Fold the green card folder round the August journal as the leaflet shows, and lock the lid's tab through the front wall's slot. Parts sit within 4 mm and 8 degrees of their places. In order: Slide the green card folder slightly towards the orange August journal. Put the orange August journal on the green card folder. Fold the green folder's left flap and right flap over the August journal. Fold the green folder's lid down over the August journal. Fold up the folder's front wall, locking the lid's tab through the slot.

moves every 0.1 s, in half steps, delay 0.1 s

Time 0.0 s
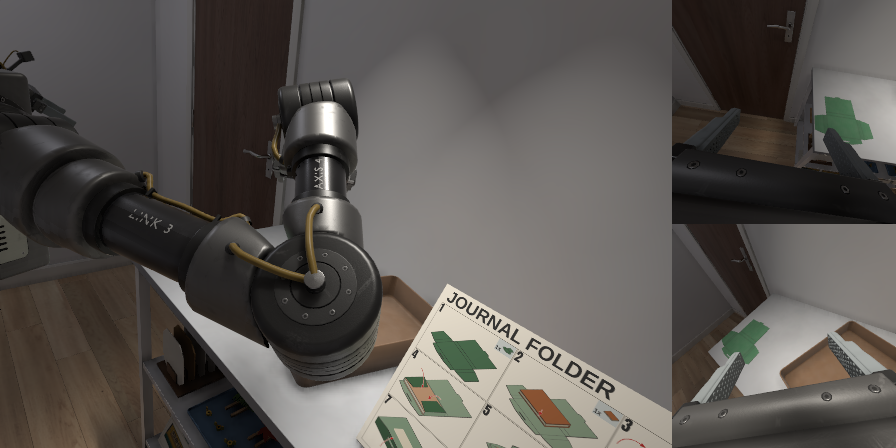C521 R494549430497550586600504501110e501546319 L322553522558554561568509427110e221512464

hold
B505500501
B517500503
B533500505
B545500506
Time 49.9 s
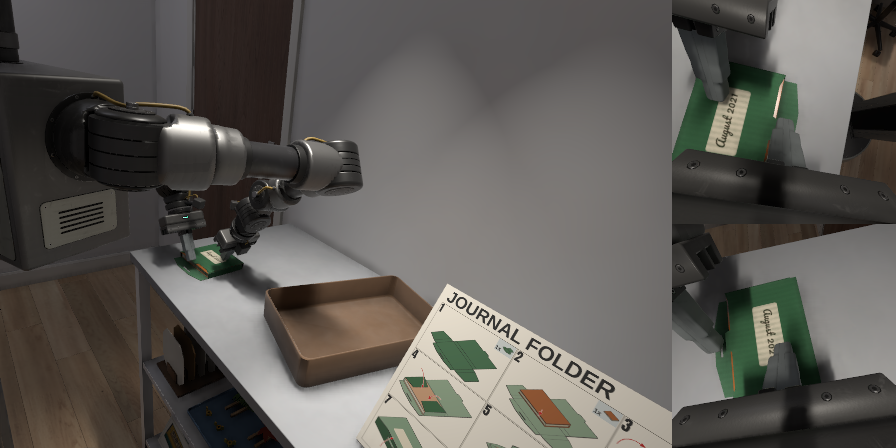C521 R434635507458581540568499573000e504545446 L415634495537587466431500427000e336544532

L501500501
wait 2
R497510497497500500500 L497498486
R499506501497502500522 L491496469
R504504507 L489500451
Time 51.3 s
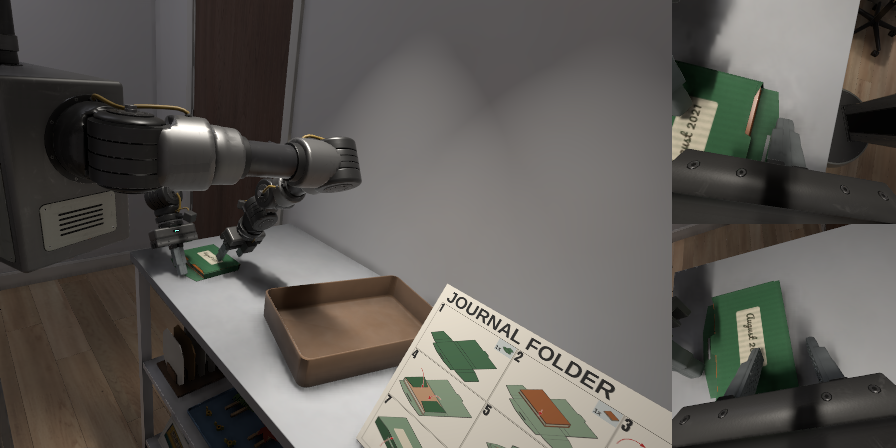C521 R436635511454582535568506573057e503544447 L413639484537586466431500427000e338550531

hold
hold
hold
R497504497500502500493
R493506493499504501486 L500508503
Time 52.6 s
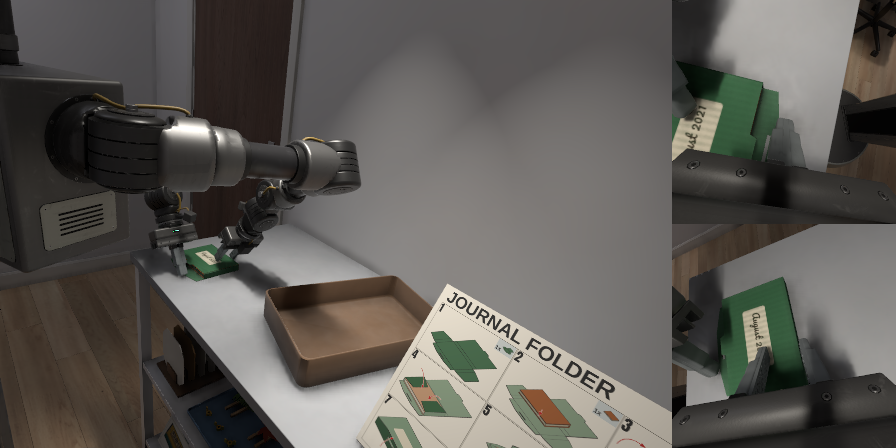C521 R434635508450581531569515571040e503545447 L413640484537586465431500427000e338550531

L490494496500502500500
L483496489
L486506492500502500500
L493512496
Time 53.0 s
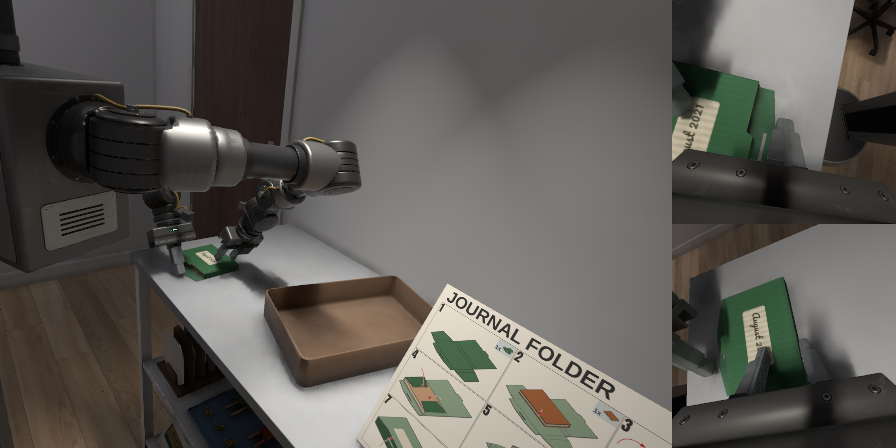C521 R434635508450581531569516571040e503545447 L411639483536586465431500428000e337550532

L497510500
hold
hold
L502504507
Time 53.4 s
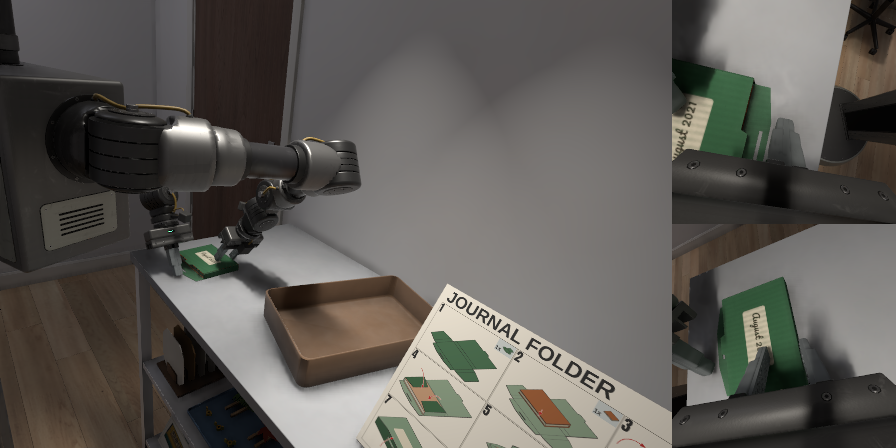C521 R434635508450581531569516571040e503545447 L410640482537586465430500428000e336551532

L504504513500502500500
L507504515
L509504514
L507502510
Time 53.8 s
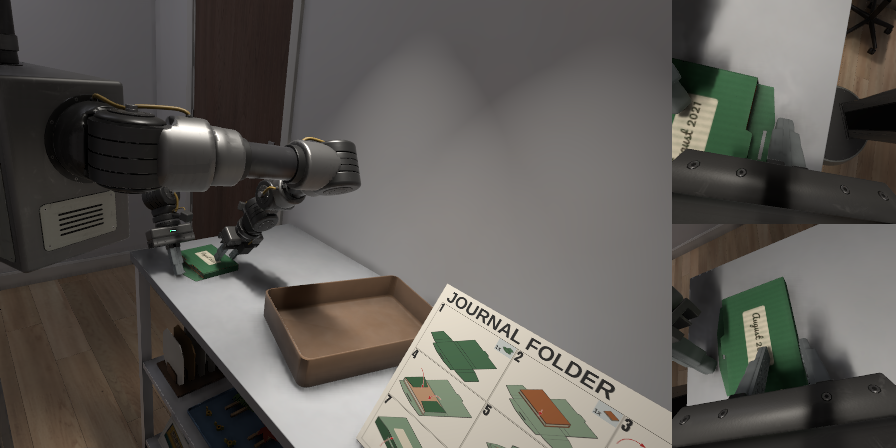C521 R433635508450581531569516571040e503545447 L411640484536586464430500429000e336550532

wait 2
L506500506
L506498506
L506494506
L506492506
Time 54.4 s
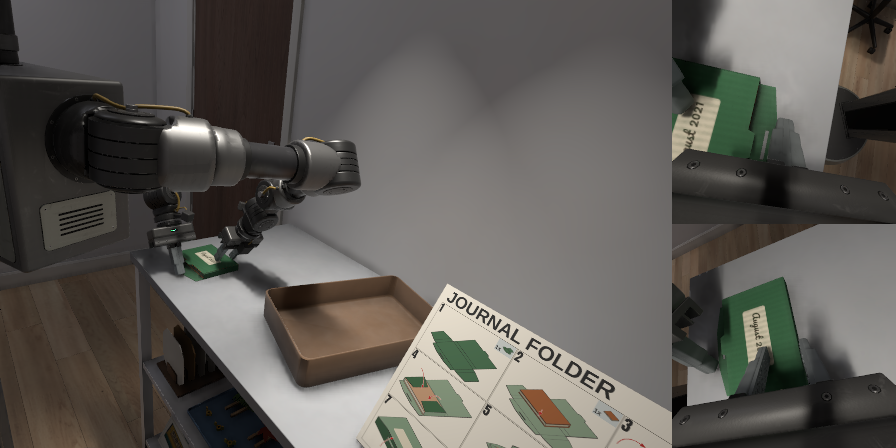C521 R433635508450581531569516571040e503545447 L411640484535586464430499429000e336550532

L506490506
L507490507
L507492507
hold
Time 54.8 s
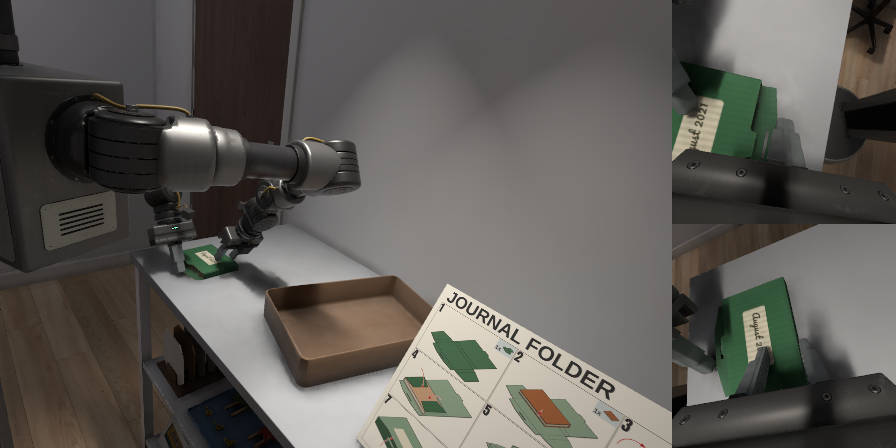C521 R433635508450581531569516571040e503545447 L411638484535586464430499429000e337549532

hold
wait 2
L504496504
L501498501
L499502499
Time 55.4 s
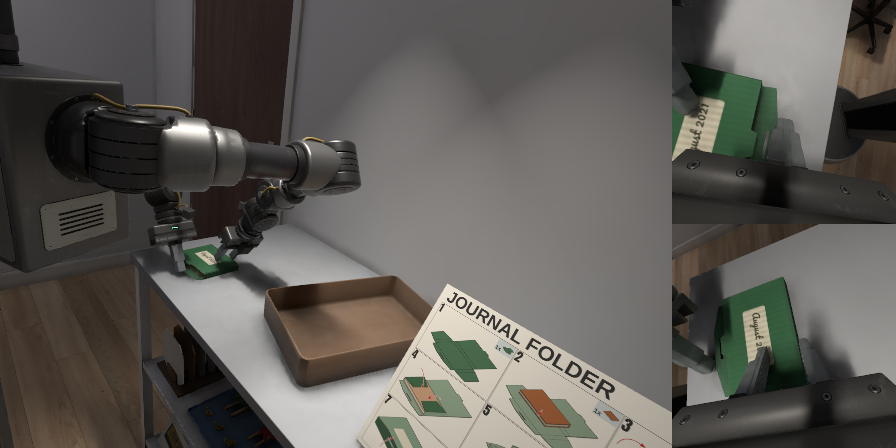C521 R433635508450581531569516571040e503545447 L412638485535586464430500429000e337549532

L497510497e501500499
L499514499e506502497
L501508501e506504497
L504502504
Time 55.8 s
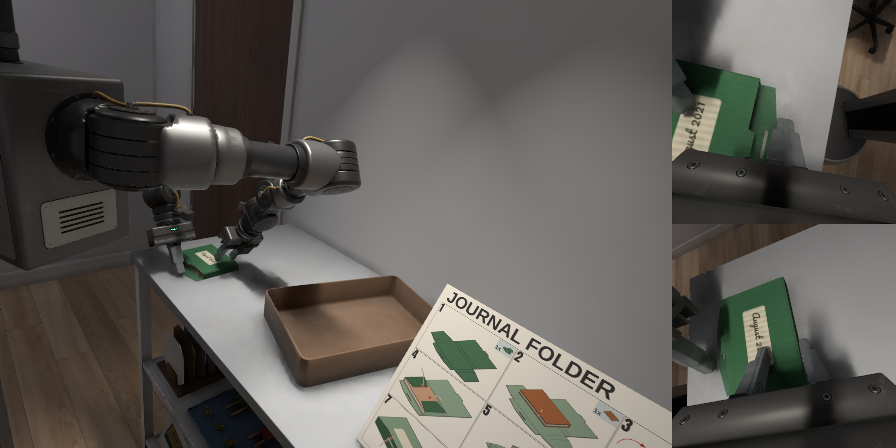C521 R433635508450581531569516571040e503545447 L411639484536586465430500429000e337549532

L506496506
L507492507
L507488510
L509486511
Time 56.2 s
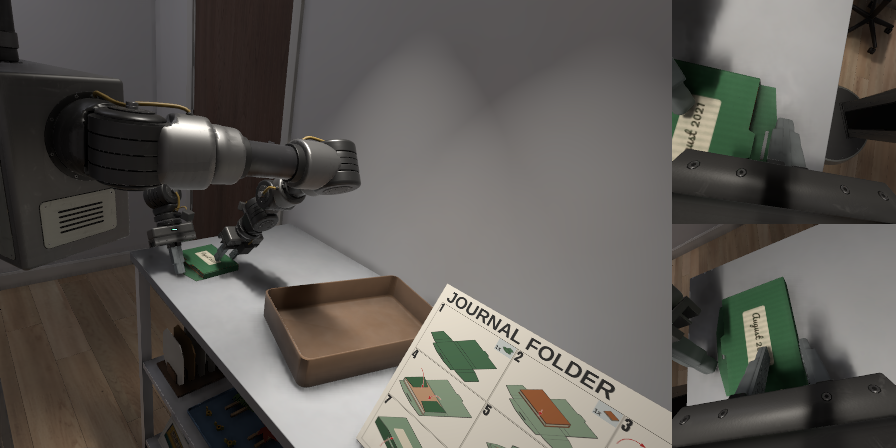C521 R433635508450581531569516571040e503545447 L411639484536586464430500429000e337549532

L510486513
L507488507
L506490506
L506490506
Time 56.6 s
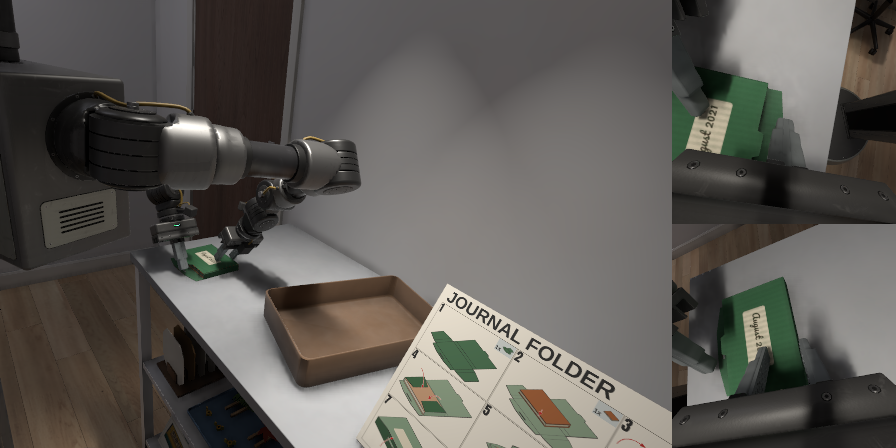C521 R433635508450581531569516571040e503545447 L413636486536586465430500429000e337546532

L507490507
L509490508
L507494510
L507496510
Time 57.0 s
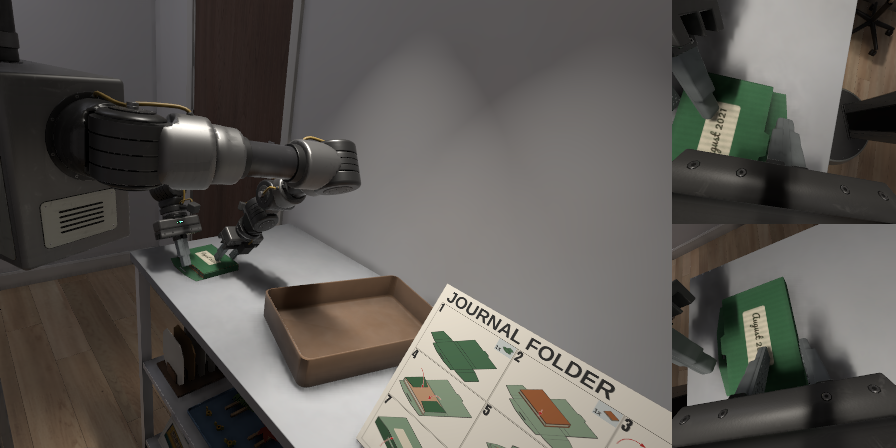C521 R433635508450581531569516571040e503545447 L414634487536586465430500429000e338545532

L509498508
L507500507
L506500506
L504500504
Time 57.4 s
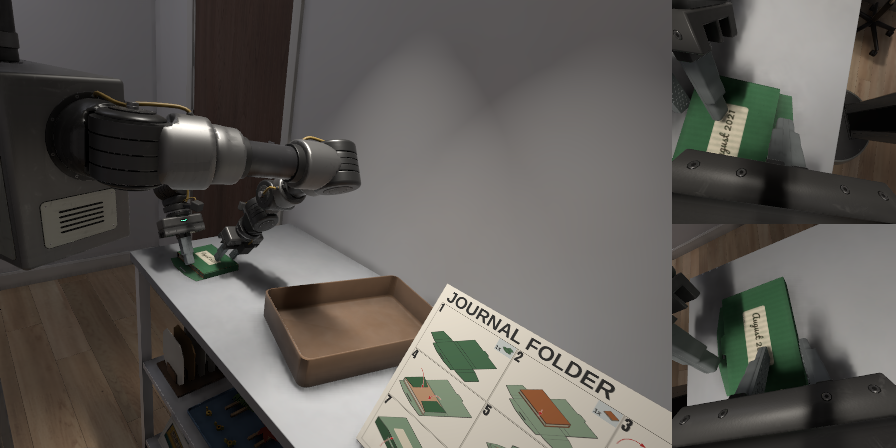C521 R433635508450581531569516571040e503545447 L416634489536586465430500429000e339544532

L504500504
hold
hold
hold
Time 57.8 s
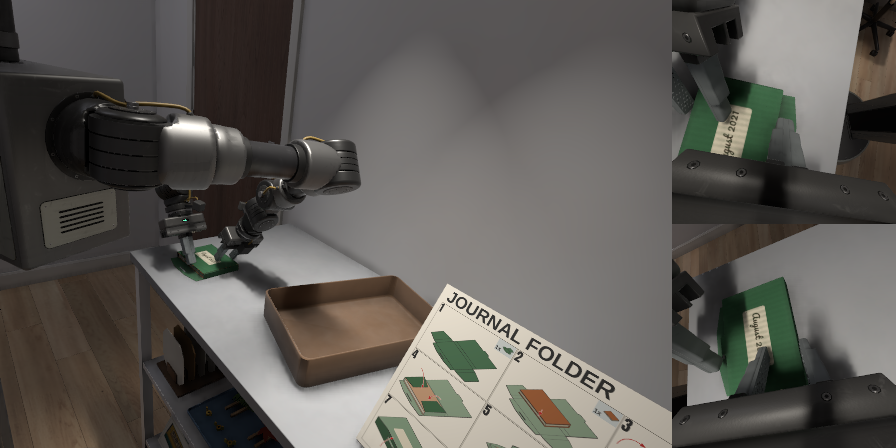C521 R433635508450581531569516571040e503545447 L417634490536586465430500429000e339544531

L487498490
L476498476
L468506469
L470518471
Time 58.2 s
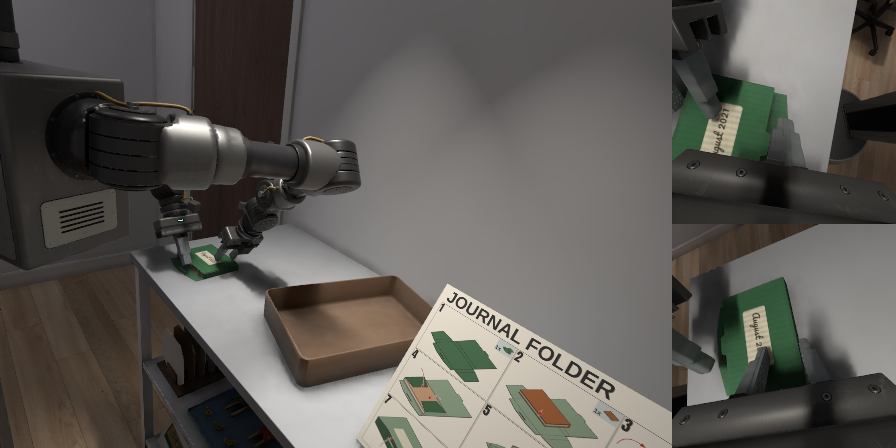C521 R433635508450581531569516571040e503545447 L414633487536586465430501429000e338544532

L481526482
L494528494
L500524500
L501518501
